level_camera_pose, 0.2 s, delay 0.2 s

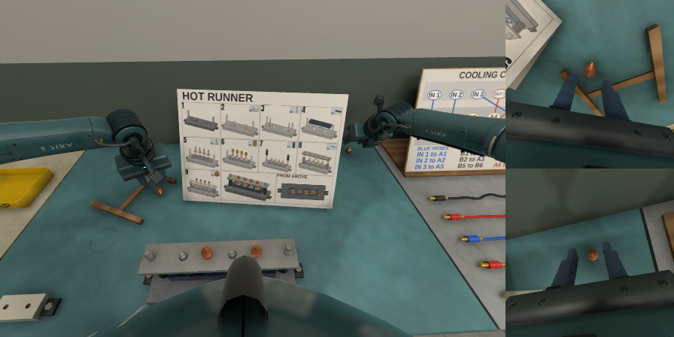R 343 450 577, -2 81 59, 100 0 4, 39. L -274 450 393, -11 98 19, -89 -1 -46, 39. Base. Camera 503, 0 71 70, 100 0 0
R586613394498581559600500504039 L432613348489598519411499454039 B500500500

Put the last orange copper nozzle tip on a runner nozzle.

L432612347477587544411499453039
